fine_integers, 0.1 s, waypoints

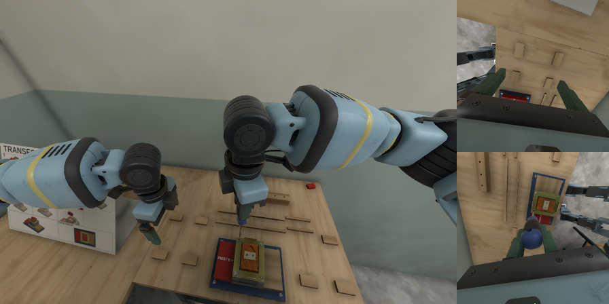R 396 -30 238, 0 -2 -100, -97 -26 0, 31. L 426 174 131, 0 0 -100, 99 -15 0, 106. Head 0 38. Camera 181 0 564, 79 0 -62, 0 -100 0
39615,-3017,23838,24809,-19098,175,3104,42553,17446,13147,-23857,-20424,-100,10629,-2,6648

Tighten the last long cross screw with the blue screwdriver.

39542,-2992,23643,13389,-28333,85,1,42553,17458,13147,-23907,-20439,32,10629,-75,6776
